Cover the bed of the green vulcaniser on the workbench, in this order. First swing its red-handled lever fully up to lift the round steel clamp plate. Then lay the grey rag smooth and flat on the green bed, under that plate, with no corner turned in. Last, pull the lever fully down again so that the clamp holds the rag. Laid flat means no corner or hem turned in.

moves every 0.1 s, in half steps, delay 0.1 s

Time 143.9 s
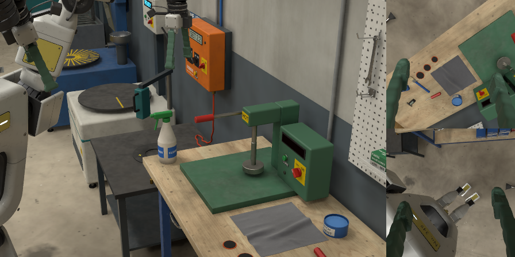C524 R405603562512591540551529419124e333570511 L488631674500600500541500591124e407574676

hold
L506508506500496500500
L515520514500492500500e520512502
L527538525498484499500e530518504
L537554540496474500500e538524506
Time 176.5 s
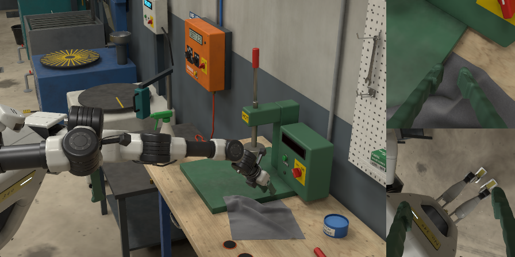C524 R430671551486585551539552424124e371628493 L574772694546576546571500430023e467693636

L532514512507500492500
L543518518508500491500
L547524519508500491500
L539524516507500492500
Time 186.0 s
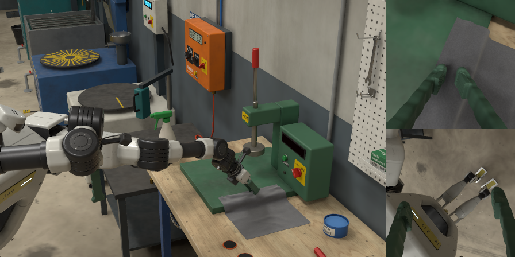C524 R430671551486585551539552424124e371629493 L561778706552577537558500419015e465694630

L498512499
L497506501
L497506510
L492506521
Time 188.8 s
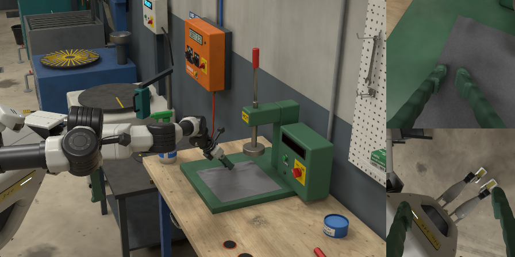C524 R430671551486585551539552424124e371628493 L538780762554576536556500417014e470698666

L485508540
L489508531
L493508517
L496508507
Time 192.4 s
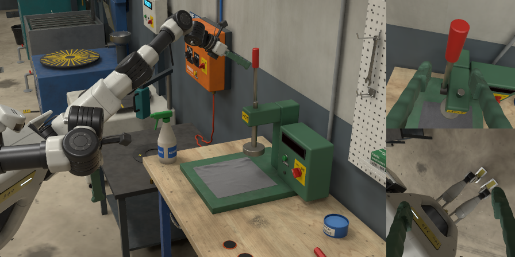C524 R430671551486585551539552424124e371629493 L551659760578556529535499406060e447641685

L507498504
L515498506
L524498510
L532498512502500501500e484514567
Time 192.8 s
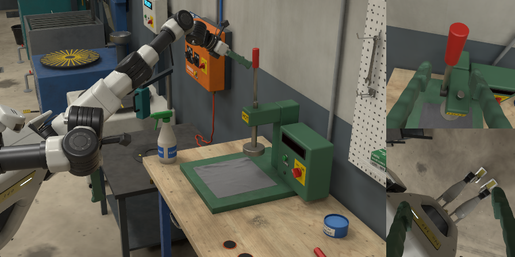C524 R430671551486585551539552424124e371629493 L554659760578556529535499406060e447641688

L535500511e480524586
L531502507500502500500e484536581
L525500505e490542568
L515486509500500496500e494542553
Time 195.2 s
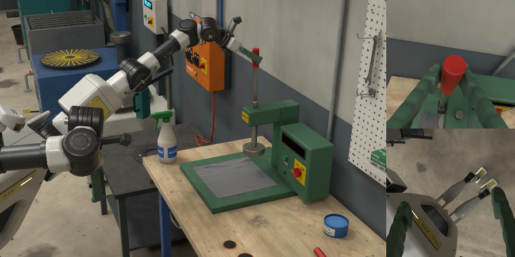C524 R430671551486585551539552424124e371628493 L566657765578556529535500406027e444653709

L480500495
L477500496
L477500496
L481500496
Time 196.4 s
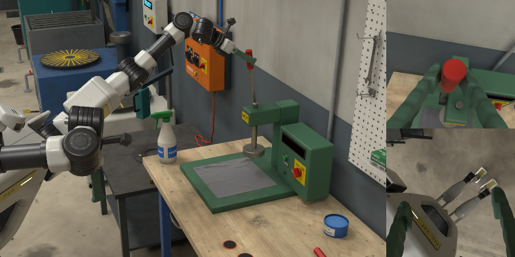C524 R430671551486585551539552424124e371628493 L559657762578556529535500406027e441655715

L484504495501500503500e492470482
L478504494500498504500e491468483
L480504495497498505500e495478485
L483502497e496486491
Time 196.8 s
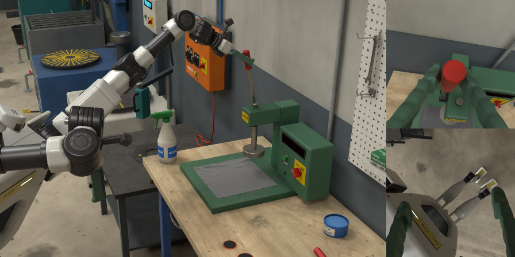C524 R431672551486585551539552424124e371629493 L557658761577556529535500406027e439649712

hold
hold
hold
L486502496500500504500e498490492
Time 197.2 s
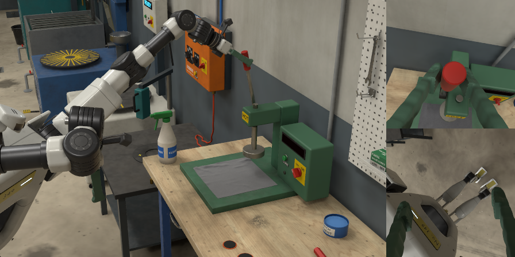C524 R430672551486585551539552424124e371628493 L556658761577558528535499406027e439648711

L474504494499500509500e496482486
L470506492498500511500e496484484
L470506492498500511500e498484485
L470506492498498511500e498486485
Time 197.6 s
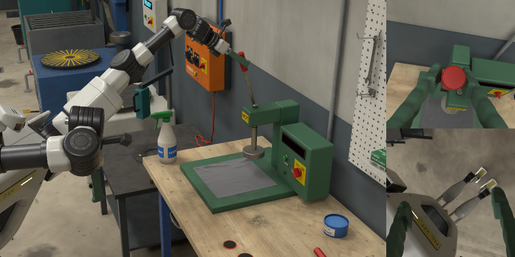C524 R431672551486585551539552424124e371628493 L552659760574562527534500406027e438645709

L471506494499498509500e507486476
L471506494498498508500e529490447
L466510491498498508500e547496425
L458510489498498508500e542498421
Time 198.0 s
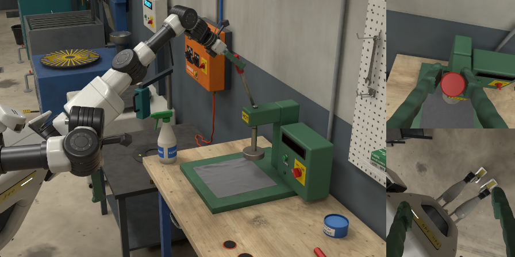C524 R431671551486585551539552424124e371629493 L547661758570566526535500406027e441643703

L452514488499498509500e529492431
L452518488498498511500e509480442
L448522486497500510500e502482445
L448526486e508488440
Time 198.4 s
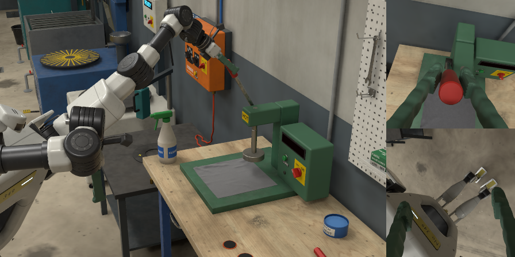C524 R431672551486585551539552424124e371628493 L540665755566570525535501406027e448642687

L450526487e510494436
L448530486e509496442
L445538483e508500440
L439546482499498502500e504498438
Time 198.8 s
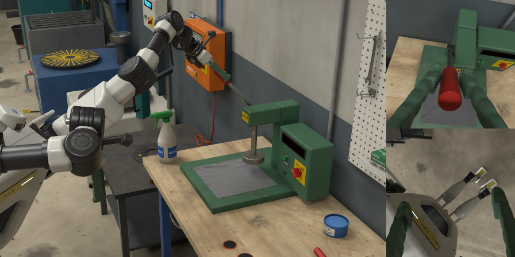C524 R431672551486585551539552424124e371628493 L531673752566571525535500406027e451641674

L439556482500500500500e495488439
L439564482e485478447
L440572483e492490458
L445576486e501502468
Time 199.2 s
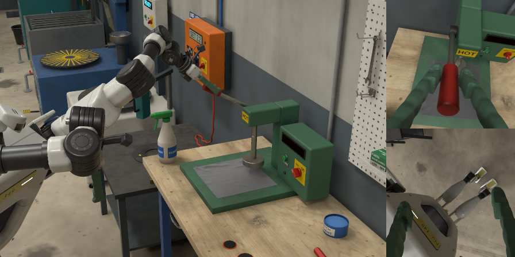C524 R431672551486585551539552424124e371628493 L521686748568569525535500406027e451640661

L453580489e498500476
L458582489e504508481
L465578493499498502500
L473572495
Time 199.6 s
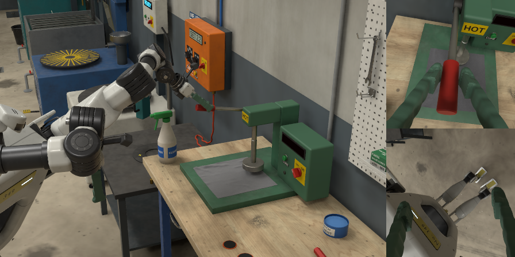C524 R431672551486585551539552424124e371629493 L514704746568569526535501406027e452641655

L477560496
L480548498
L482530499
hold
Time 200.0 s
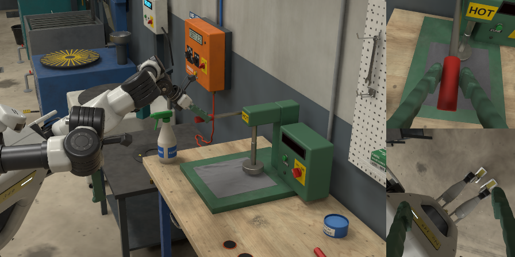C524 R430671551486585551539552424124e371628493 L513714745568568526535501406027e455647654

L490516501
hold
hold
L492510502
L493506503498500503533
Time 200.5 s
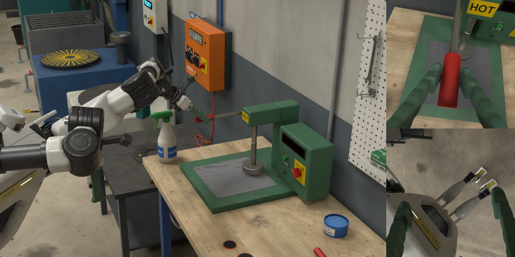C524 R430672551486585551539552424124e371629493 L512715745568569526535501406027e456647654

L493504503
hold
hold
hold
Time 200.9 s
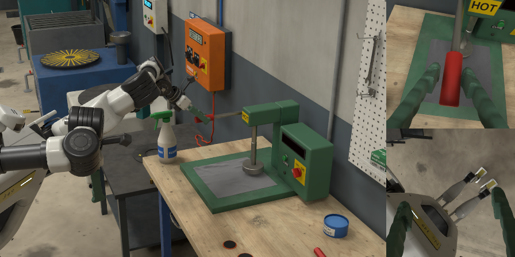C524 R430671551486585551539552424124e371629493 L511715745567570525535500406039e456647655

hold
hold
L497490498
L495478497
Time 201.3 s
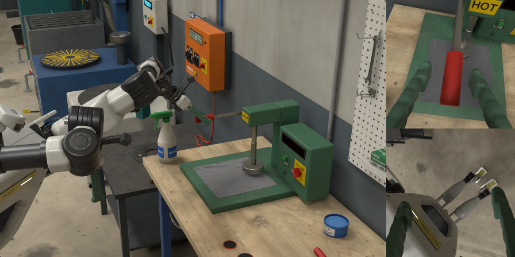C524 R430671551486585551539552424124e371628493 L511715745567570525535500406060e456647655

L489456496
L482434494
L474422489
L464416486e460450485
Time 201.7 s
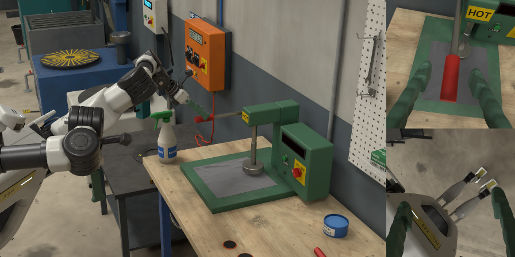C524 R430671551486585551539552424124e371629493 L509706744567570525535500406060e452642654

L458416484e456450483
L457422486e451448485
L465440489e447448487
L477458491e458462492
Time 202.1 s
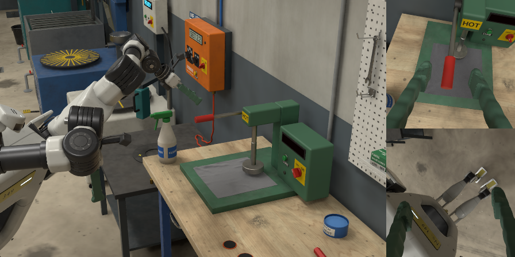C524 R430671551486585551539552424124e371629493 L500688741567570525535500406060e443632650

L490480497e480482495
L498494499
L502500501
hold
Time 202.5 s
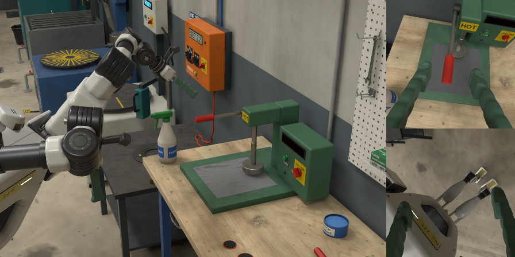C524 R430671551486585551539552424124e371628493 L497682739567570525535500406060e437626649

hold
hold
hold
hold
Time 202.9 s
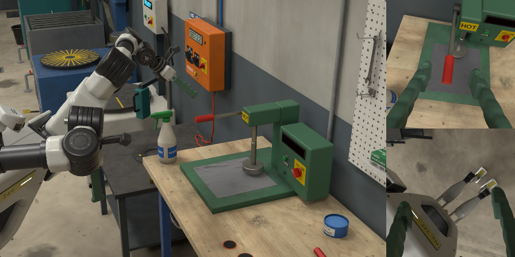C524 R430671551486585551539552424124e371628493 L497682740567570525535500406060e437626649

hold
hold
hold
hold
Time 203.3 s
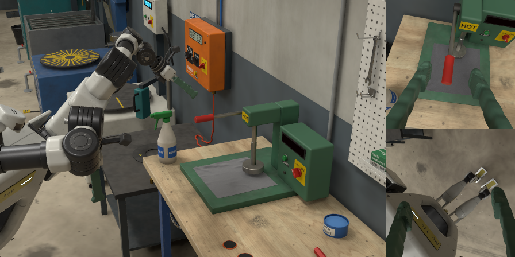C524 R430671551486585551539552424124e371628493 L497682740567570525535500406060e437626649

hold
hold
hold
hold
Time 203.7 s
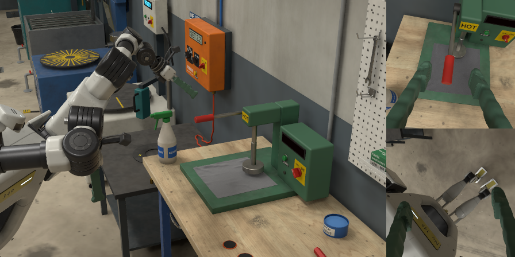C524 R430671551486585551539552424124e371628493 L497682740567570525535500406060e437626649

done
